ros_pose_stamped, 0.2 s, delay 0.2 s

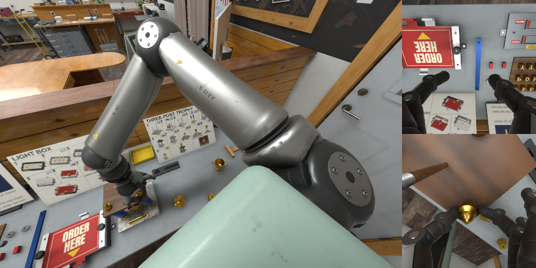R 426 34 196, 0 0 -100, 55 -84 0, 28, tips 0 -24 145, 23 78 145, 0 22 146, -23 78 145. L 513 500 262, 0 0 -100, 33 94 0, 55, tips 0 37 145, 23 -102 129, 0 -36 147, -23 -103 129. Base. Camera 116 -46 787, 51 -42 -75, -63 -77 0
right_pose: {position: {x: 0.4259, y: 0.0341, z: 0.1961}, orientation: {x: -0.958, y: -0.286, z: 0.000, w: 0.002}}
right_gripper: {position: 0.0282}
right_thumb: {thumb_x: 0.0000, thumb_y: -0.0236, thumb_z: 0.1446}
right_index: {index_x: 0.0230, index_y: 0.0781, index_z: 0.1452}
right_middle: {middle_x: 0.0000, middle_y: 0.0223, middle_z: 0.1462}
right_ring: {ring_x: -0.0230, ring_y: 0.0777, ring_z: 0.1453}
left_pose: {position: {x: 0.5133, y: 0.4997, z: 0.2621}, orientation: {x: -0.169, y: -0.986, z: 0.002, w: 0.002}}
left_gripper: {position: 0.0554}
left_thumb: {thumb_x: 0.0000, thumb_y: 0.0373, thumb_z: 0.1445}
left_index: {index_x: 0.0230, index_y: -0.1021, index_z: 0.1293}
left_middle: {middle_x: 0.0000, middle_y: -0.0358, middle_z: 0.1467}
left_ring: {ring_x: -0.0230, ring_y: -0.1030, ring_z: 0.1286}
base: {forward: 0.0000, left: 0.0000, turn_left: 0.000}

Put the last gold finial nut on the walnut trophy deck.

right_pose: {position: {x: 0.4260, y: 0.0342, z: 0.1964}, orientation: {x: -0.906, y: -0.423, z: 0.002, w: 0.002}}
right_gripper: {position: 0.0264}
right_thumb: {thumb_x: 0.0000, thumb_y: -0.0223, thumb_z: 0.1442}
right_index: {index_x: 0.0230, index_y: 0.0785, index_z: 0.1451}
right_middle: {middle_x: 0.0000, middle_y: 0.0219, middle_z: 0.1462}
right_ring: {ring_x: -0.0230, ring_y: 0.0776, ring_z: 0.1453}
left_pose: {position: {x: 0.5134, y: 0.4995, z: 0.2620}, orientation: {x: -0.169, y: -0.986, z: 0.002, w: 0.002}}
left_gripper: {position: 0.0557}
left_thumb: {thumb_x: 0.0000, thumb_y: 0.0377, thumb_z: 0.1445}
left_index: {index_x: 0.0230, index_y: -0.1014, index_z: 0.1298}
left_middle: {middle_x: 0.0000, middle_y: -0.0363, middle_z: 0.1467}
left_ring: {ring_x: -0.0230, ring_y: -0.1024, ring_z: 0.1289}
